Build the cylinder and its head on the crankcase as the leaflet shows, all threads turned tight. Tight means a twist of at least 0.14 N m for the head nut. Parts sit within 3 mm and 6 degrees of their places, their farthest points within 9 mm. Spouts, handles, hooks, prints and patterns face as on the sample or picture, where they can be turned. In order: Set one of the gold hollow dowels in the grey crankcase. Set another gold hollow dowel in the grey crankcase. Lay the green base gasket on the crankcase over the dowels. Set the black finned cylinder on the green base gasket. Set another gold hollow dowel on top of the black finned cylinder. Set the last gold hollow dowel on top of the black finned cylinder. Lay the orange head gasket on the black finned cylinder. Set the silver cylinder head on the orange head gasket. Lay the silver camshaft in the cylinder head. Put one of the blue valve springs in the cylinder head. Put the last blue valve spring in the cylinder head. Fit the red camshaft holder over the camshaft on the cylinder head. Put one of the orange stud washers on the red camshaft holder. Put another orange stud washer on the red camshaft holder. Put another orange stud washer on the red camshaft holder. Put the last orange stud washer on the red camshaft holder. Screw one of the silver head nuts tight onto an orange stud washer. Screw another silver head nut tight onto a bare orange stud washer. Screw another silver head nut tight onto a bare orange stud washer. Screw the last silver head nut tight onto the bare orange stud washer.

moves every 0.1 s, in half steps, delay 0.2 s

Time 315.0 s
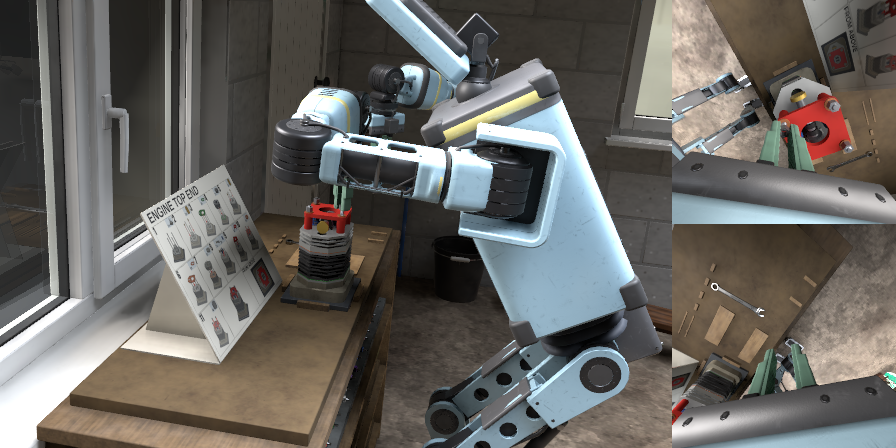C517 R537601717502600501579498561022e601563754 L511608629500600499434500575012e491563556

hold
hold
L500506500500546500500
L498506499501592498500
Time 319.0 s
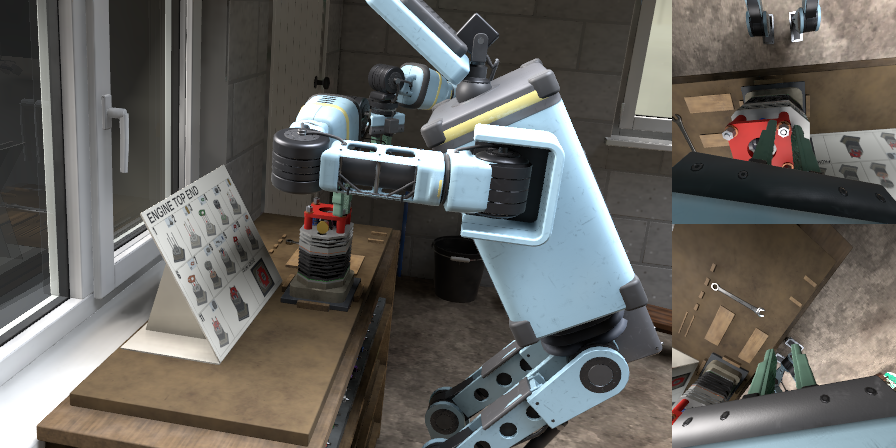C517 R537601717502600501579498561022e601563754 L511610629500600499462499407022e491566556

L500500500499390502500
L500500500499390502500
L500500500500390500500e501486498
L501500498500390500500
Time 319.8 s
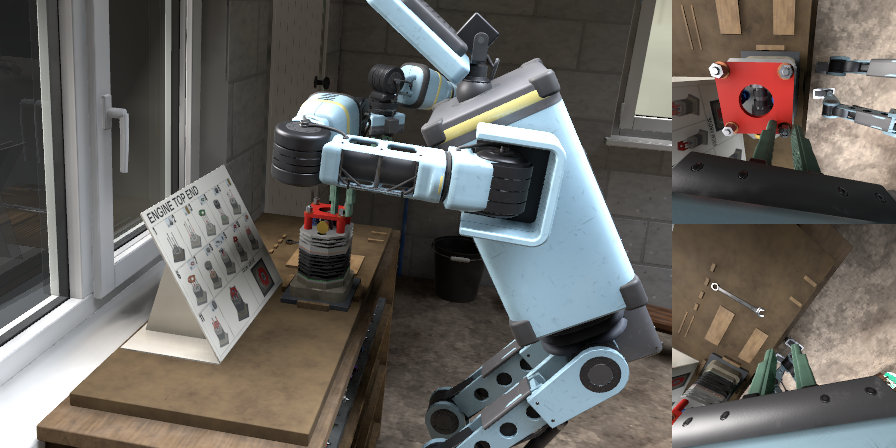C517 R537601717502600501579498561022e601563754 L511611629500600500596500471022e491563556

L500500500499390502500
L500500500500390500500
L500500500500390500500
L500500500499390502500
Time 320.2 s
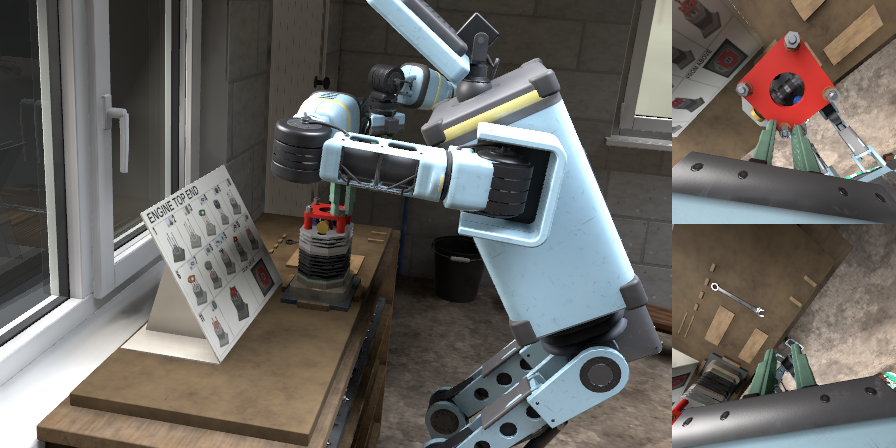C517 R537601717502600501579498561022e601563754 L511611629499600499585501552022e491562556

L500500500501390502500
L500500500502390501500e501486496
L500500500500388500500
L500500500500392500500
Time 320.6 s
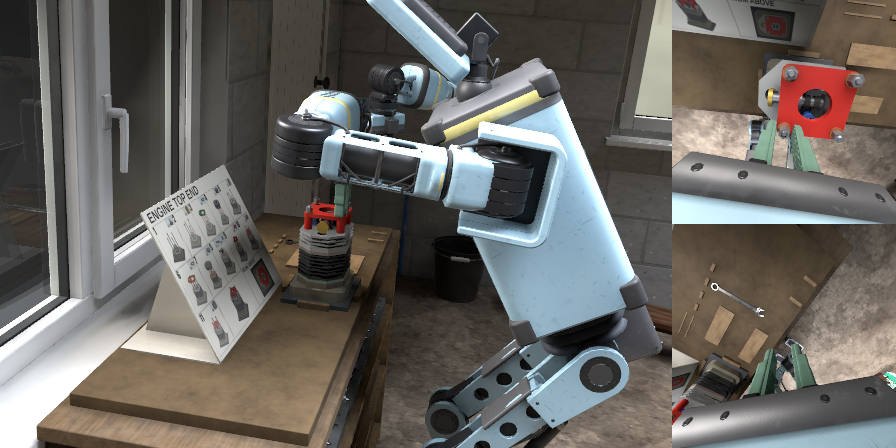C517 R537601717502600501579498561022e601563754 L511611629499600500519500598022e491560555

L500500500500410500500
L500500500500434500500
L500500500499464502500
hold
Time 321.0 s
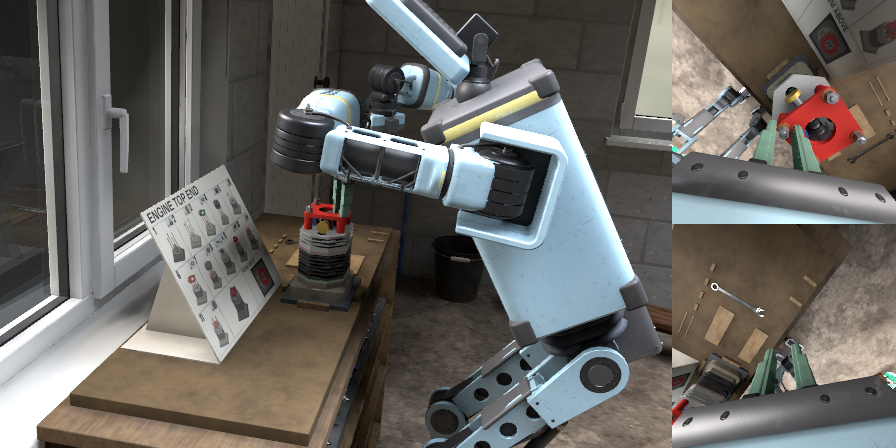C517 R537601717502600501579498561022e601563754 L511611629500600500449500586022e491558555

hold
L500500500501500498478
hold
L500500500500500500500
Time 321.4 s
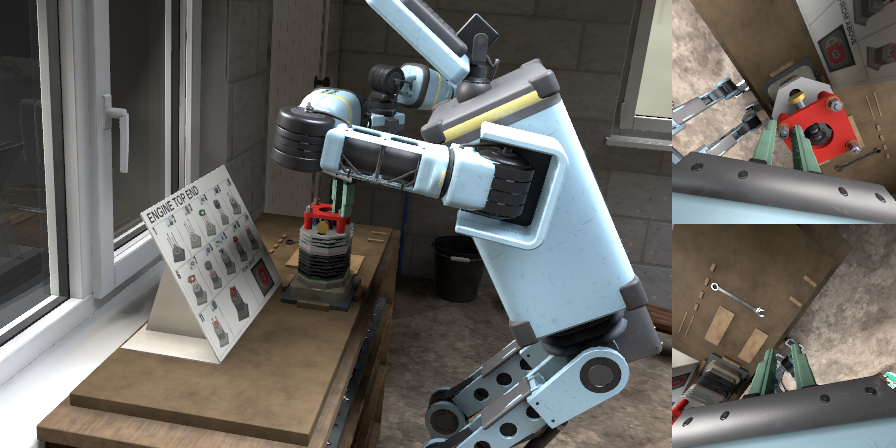C517 R537601717502600501579498561022e601563754 L511611629499600500441500580022e492557555

hold
hold
hold
L500500500500546500500
L500500500500594500500
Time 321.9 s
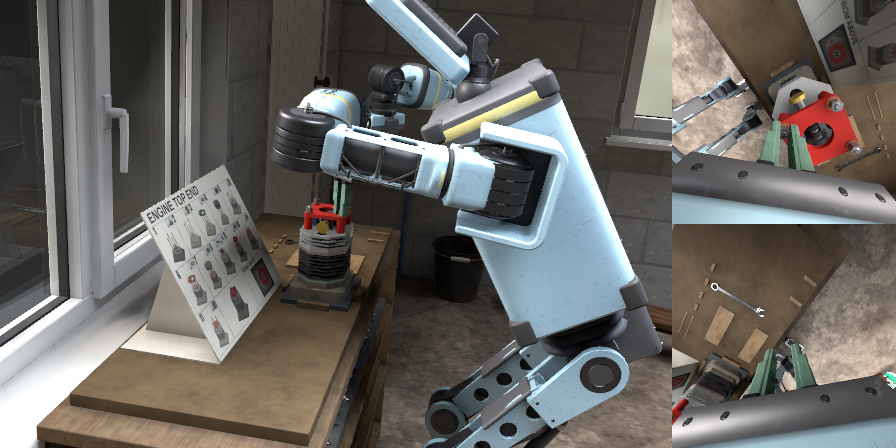C517 R537601717502600501579498561022e601563754 L511611629500600500440500580012e492557555

L500500500500610500500
L500500500500608500500e500502500
L500500500499610498500
L501500498499610498500
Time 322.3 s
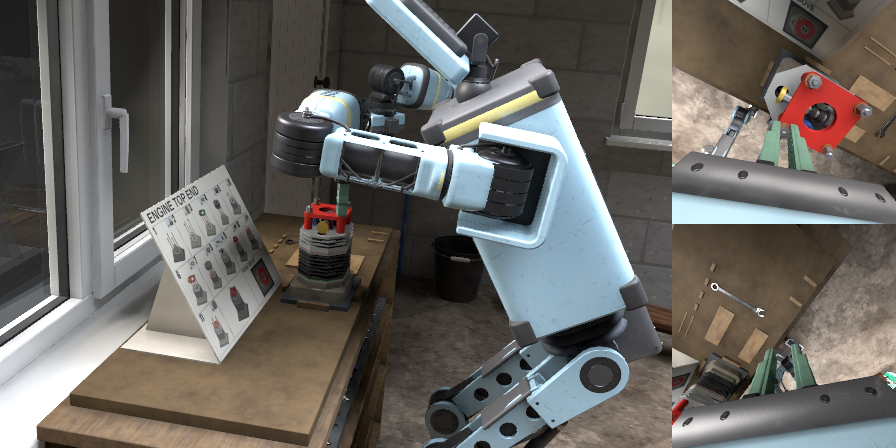C517 R537601717502600501579498561022e601563754 L511611630499600500501500600012e491559555

L501500498500610500500
L501498498500610500500
L501498498501612498500
L499498498499610498500
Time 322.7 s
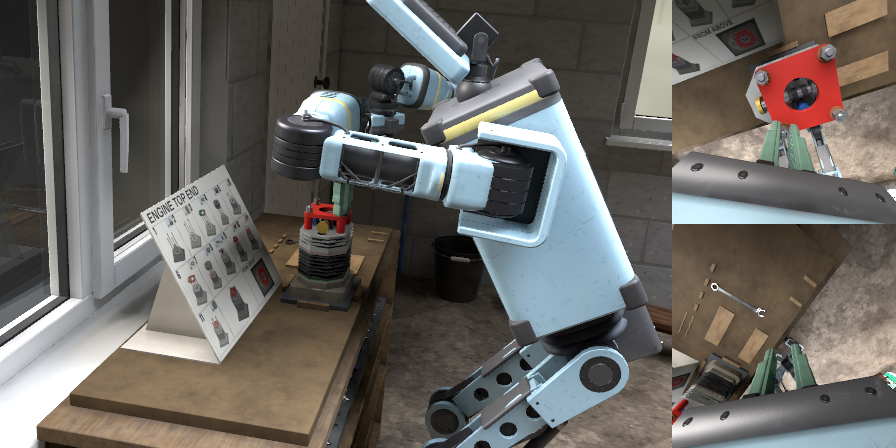C517 R537601717502600501579498561022e601563754 L511611630499600500575501566012e491561555

L499498498498610499500
L499498498500610500500
L497498497500610500500e499500496
L497498497498610499500
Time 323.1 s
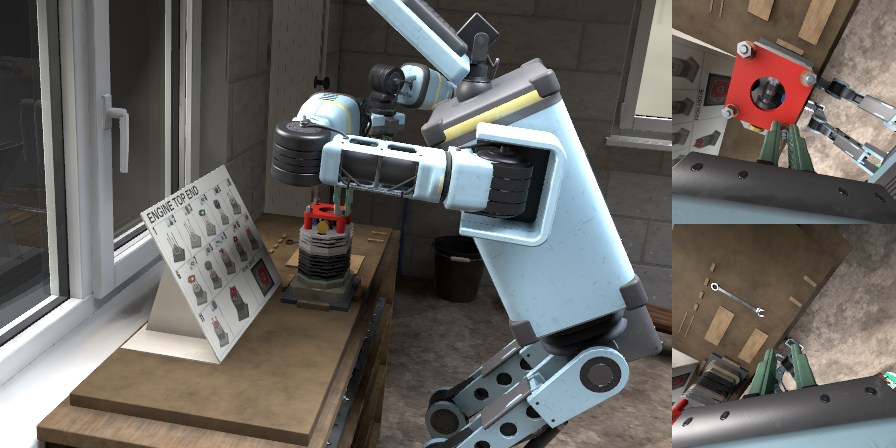C517 R538601717502600501579498561022e601563754 L511611630499600500599500488012e491563556

L497498497498610499500
L497498497498610499500
L497498497498610499500
L494498498498610499500
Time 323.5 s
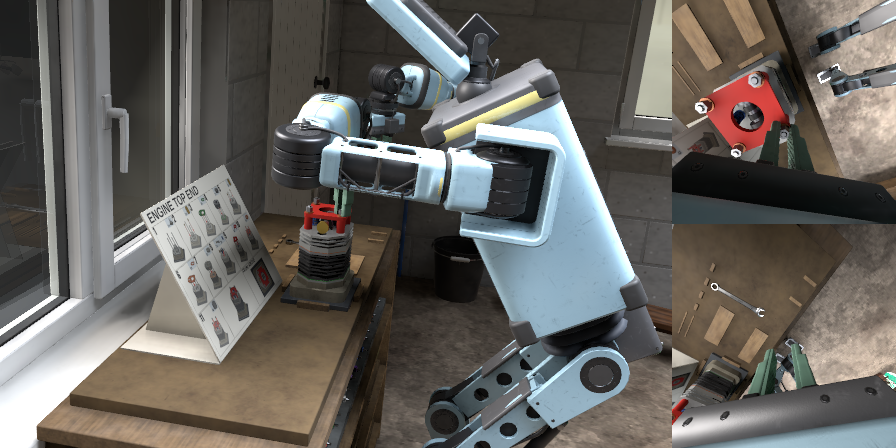C517 R538601717502600501579498561022e601563754 L511611630499600500558500419012e491564556

L494498498498610499500
L494498498498610499500
L496498499500610500500e500500500
L496498501500610500500
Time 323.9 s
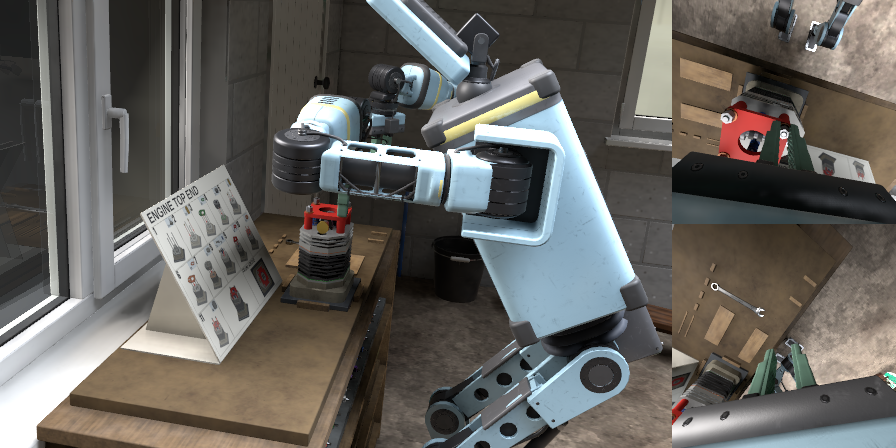C517 R538601717502600501579498561022e601563754 L511611629500600500479500402012e491567556

L496498501498610499500
L496498501500608500500
L496498501500590500500
L496498501500566500510
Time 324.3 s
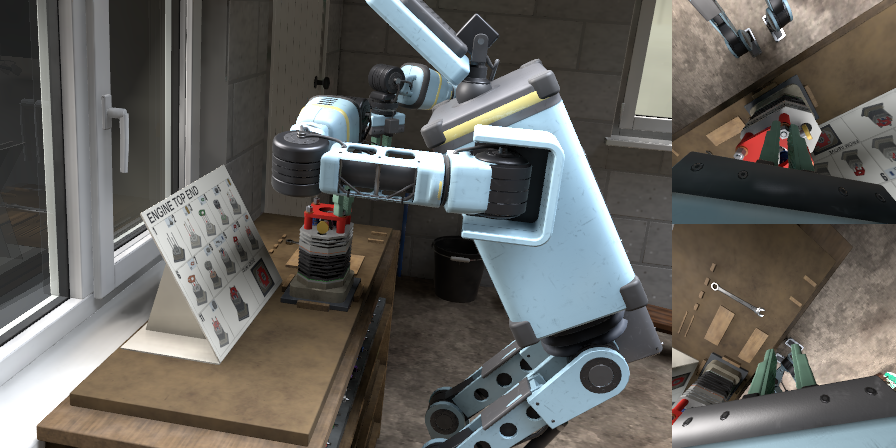C517 R538601717502600501579498561022e601563754 L511611629500600500414500449012e491568556

L498498501499536502500
L499500502500514500500
L500500500500502500500
L500500500500492500500
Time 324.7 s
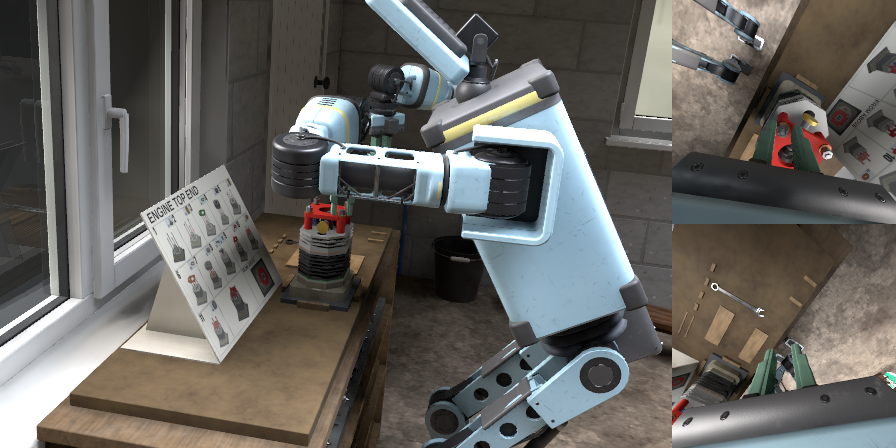C517 R537601717502600501579498561022e601563754 L511611629499600500401499489022e491568556

L500500500500454500500e501490502
L500500500500412500500
L500500500499392502500
L500500500499390502500
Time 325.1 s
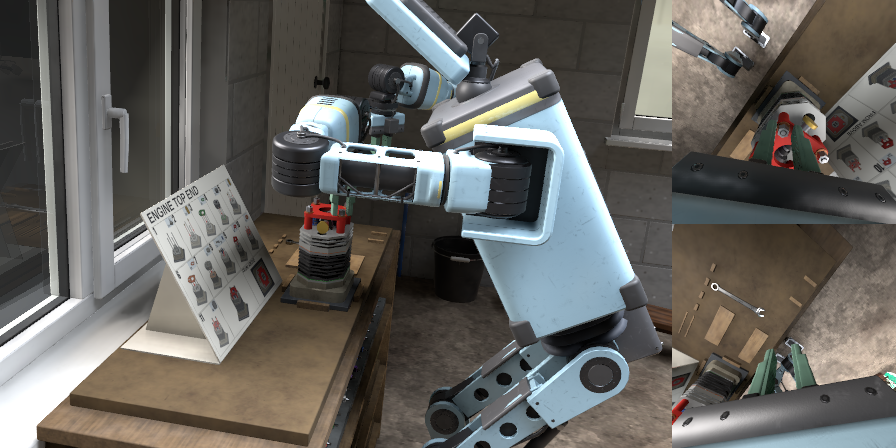C517 R537601717502600501579498561022e601563754 L511611630500600500406500466022e491568556

L500498500500390500500
L500500500502390501500
L500500500502390501500
L500500500500390500500
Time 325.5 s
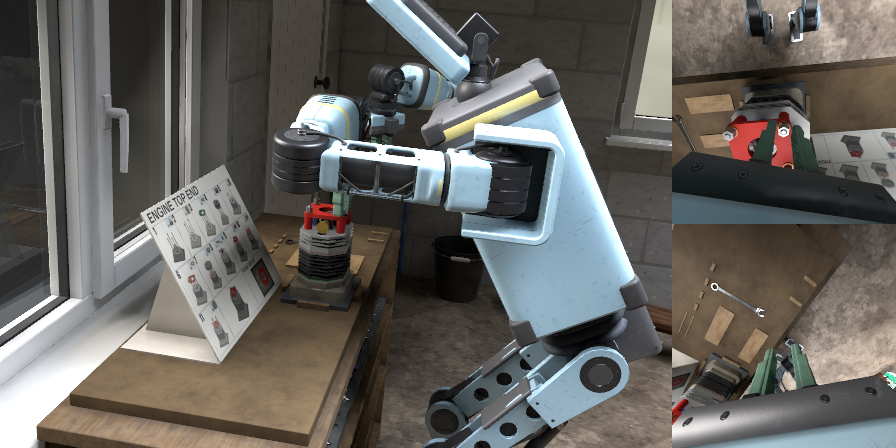C517 R537601717502600501579498561022e601563754 L511611629500600499462499407022e491566556

L500500500500390500500e500490500
L500500500500390500500
L500500500499390502500
L500500500499390502500
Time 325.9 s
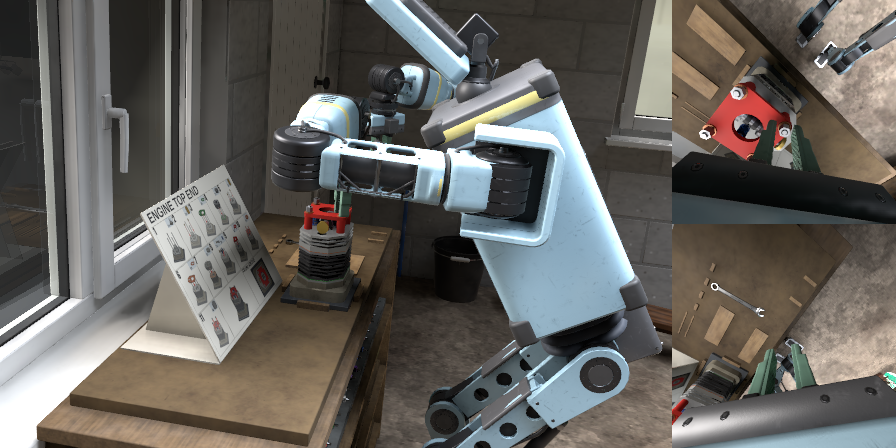C517 R538602717502600501579498561022e601563754 L511611630500600500543500410022e491565556

L500500500500388500500
L500500500502388501500
L500500500499390502500
L501500498499390502500e501488498
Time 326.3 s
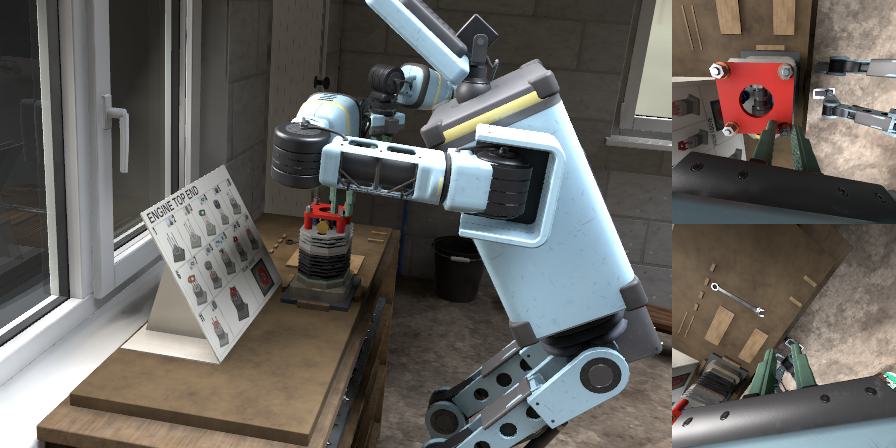C517 R537601717502600501579498561022e601563754 L511611630500600499596500471022e491564556

L500500500500390500500
L500500500500390500500
L500500500499390502500
L500500500499390502500
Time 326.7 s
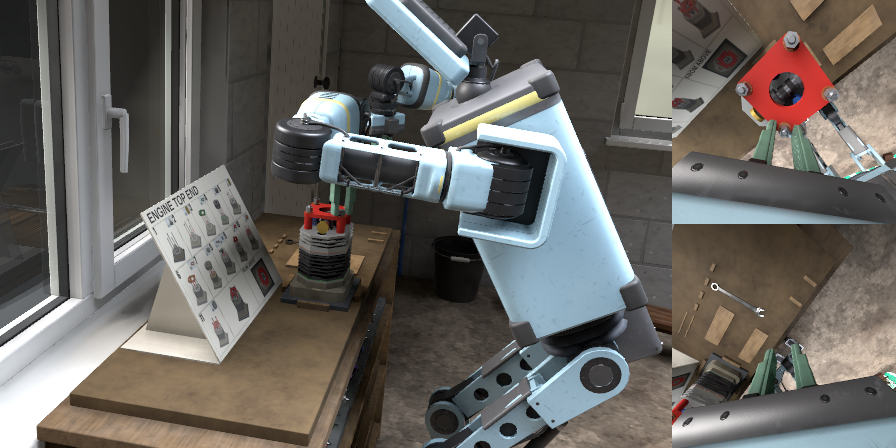C517 R537601717502600501579498561022e601563754 L511611629500600499586500552022e491562556

L500500500502390501500
L500500500502390501500e502482494
L500500500499390502500
L500500500499394502500
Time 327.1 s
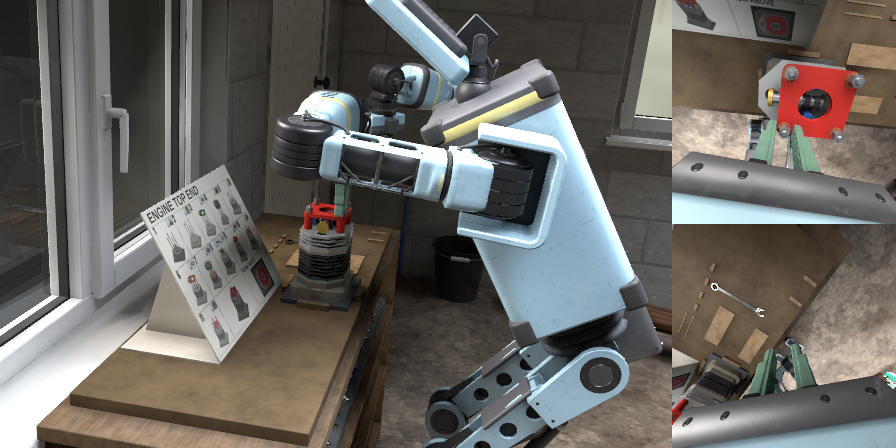C517 R537601717502600501579498561022e601563754 L511611629500600500519500598022e491561555

L500502500500410500500
L500500500500432500500
L500500500500464500500
L500500500500488500500
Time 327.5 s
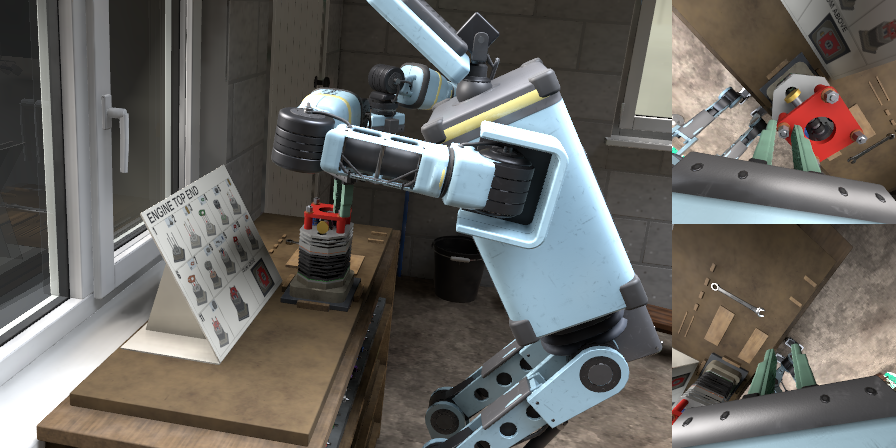C517 R537601717502600501579498561022e601563754 L511611629499600500449500586022e492557555

hold
L500500500500500500478
hold
hold
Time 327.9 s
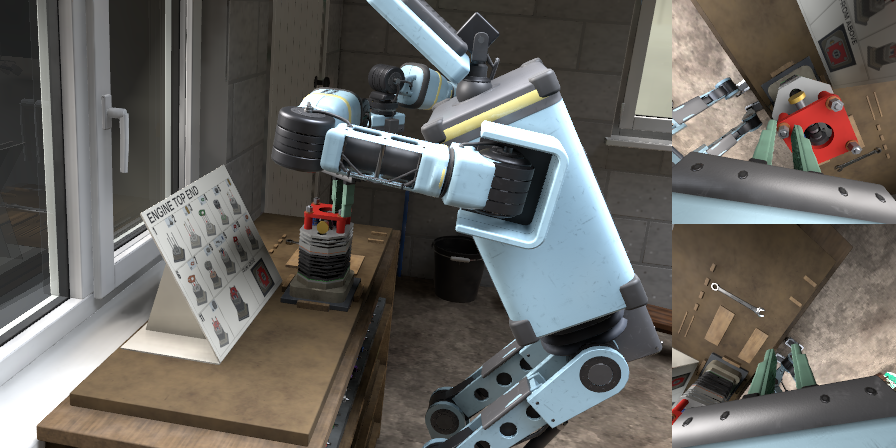C517 R537601717502600501579498561022e601563754 L511611629499600500440500580019e492557555

hold
hold
hold
L500500500500546500500
L500500500500592500500
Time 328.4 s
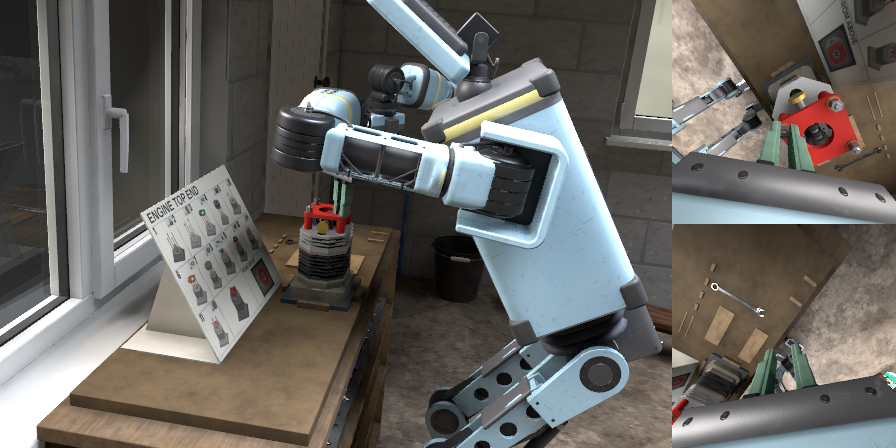C517 R537601717502600501579498561022e601563754 L511611629499600500441500580012e492557555

L500498500501610498500
L500498500499610498500
L500498500498610499500
L500498500500610500500
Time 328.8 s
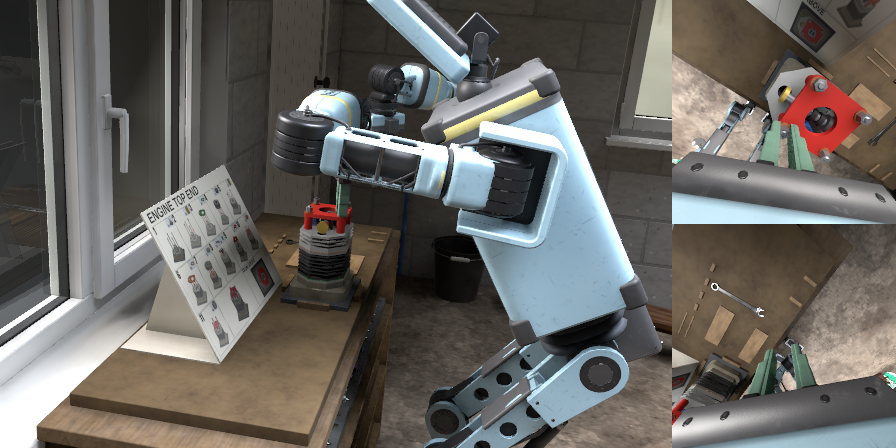C517 R537601717502600501579498561022e601563754 L511611630499600500491500600012e491559555

L501498498500610500500
L501498498500612500500e500500500
L501498498498610499500
L499498498498610499500
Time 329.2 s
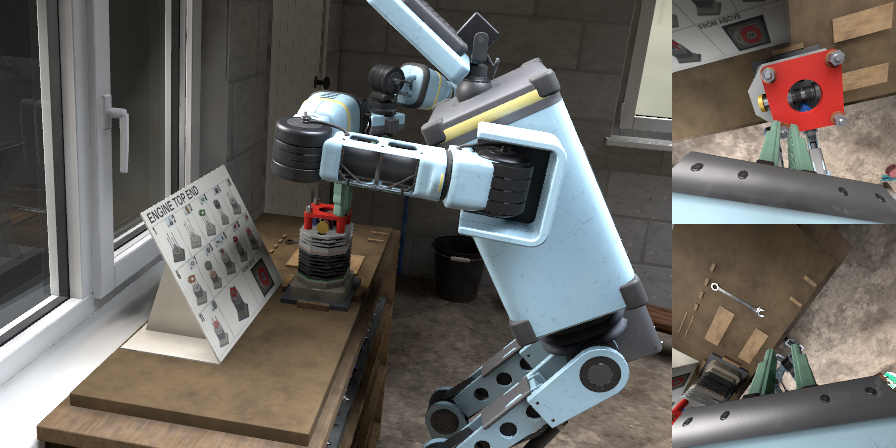C517 R537601717502600501579498561022e601563754 L511611630499600500568501574012e491562555

L499498498498610499500
L499498498498610499500
L499498498498610499500
L497498497500610500500
